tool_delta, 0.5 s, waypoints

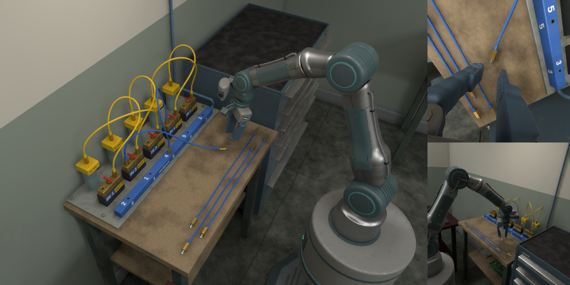R 93 972 1058, -18 98 4, -37 -10 92, 30. Base. Camera 1051, 2 70 71, 100 -3 0

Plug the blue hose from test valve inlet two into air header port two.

R518489522499500510500 B500500500
